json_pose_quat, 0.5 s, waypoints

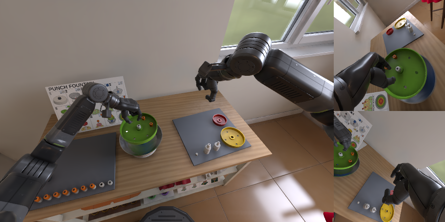R 475 -139 1131, 0 1 -100, 94 34 0, 25, tips 16 19 106, 16 75 108, 6 44 75, -10 41 66, -21 39 59. L 494 159 960, 0 0 -100, -42 91 0, 14, tips 15 -26 125, 15 -67 125, 6 -43 74, -10 -40 66, -21 -39 59. Base. Head 0 46. Camera 76 0 1459, 69 0 -72, 0 -100 0
{"right": {"position": [0.475, -0.139, 1.131], "rotation": [0.001, -0.572, -0.820, -0.003], "gripper": 0.025, "thumb": [0.016, 0.019, 0.106], "index": [0.016, 0.075, 0.108], "middle": [0.006, 0.044, 0.075], "ring": [-0.010, 0.041, 0.066], "little": [-0.021, 0.039, 0.059]}, "left": {"position": [0.494, 0.159, 0.960], "rotation": [0.002, -0.213, 0.977, 0.000], "gripper": 0.014, "thumb": [0.015, -0.026, 0.125], "index": [0.015, -0.067, 0.125], "middle": [0.006, -0.043, 0.074], "ring": [-0.010, -0.040, 0.066], "little": [-0.021, -0.039, 0.059]}, "base": [0.000, 0.000, 0.000], "head": [0.001, 0.800]}

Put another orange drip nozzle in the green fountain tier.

{"right": {"position": [0.476, -0.138, 1.131], "rotation": [0.000, -0.573, -0.820, -0.003], "thumb": [0.017, 0.019, 0.106], "middle": [0.006, 0.043, 0.075]}, "left": {"position": [0.381, 0.244, 0.939], "rotation": [-0.003, -0.405, 0.914, -0.001], "middle": [0.006, -0.042, 0.073], "ring": [-0.010, -0.040, 0.065]}}
